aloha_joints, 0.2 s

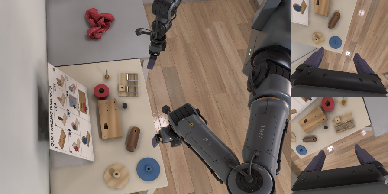R joints 84 13 -101 94 -71 -10 -25, 453 10 286, 7 12 -99, 24 -97 -10, 94. L joints 12 98 -42 141 -57 -21 -105, 255 378 295, 13 -3 -99, -82 -57 -9, 94. Torso joints 711. Base. Camera 287 791 1299, 10 -49 -87, -93 -35 9
[0.209, 1.716, -0.740, 2.455, -0.990, -0.366, -1.832, 1.00, 1.458, 0.234, -1.755, 1.632, -1.235, -0.172, -0.435, 1.00, 0.711, 0.000, 0.000, 0.000]

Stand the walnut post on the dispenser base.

[0.209, 1.715, -0.739, 2.454, -0.994, -0.366, -1.831, 1.00, 1.458, 0.235, -1.755, 1.634, -1.234, -0.173, -0.434, 1.00, 0.711, 0.049, -0.043, 0.119]
